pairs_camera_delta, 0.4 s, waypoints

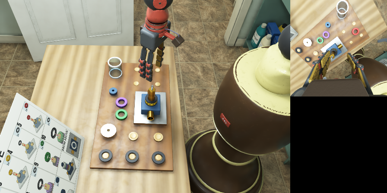R 26 -97 902, -3 61 79, 59 -63 51, 62. Camera 864, 4 -60 -80

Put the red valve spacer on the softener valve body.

position x=-9 y=-81 z=+89 rotation rx=+0.6 ry=-2.1 rz=-3.3
